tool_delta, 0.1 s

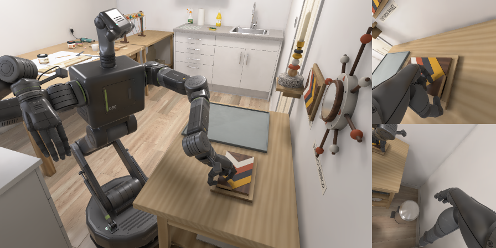R -359 405 533, 0 100 0, 71 0 -71, 96, tips 15 -12 123, 21 106 124, 4 106 125, -13 107 122, -28 104 102. L 147 636 617, 2 100 -4, -90 0 -43, 23, tips 17 -20 107, 17 -72 108, 7 -45 63, -10 -42 56, -22 -42 51. Base. Camera 663, 1 53 85, 100 -2 0

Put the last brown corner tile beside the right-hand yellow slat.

R500500500 L499499503500500500485t500496499i501506499m500500500r500500500l500500500 B500500500
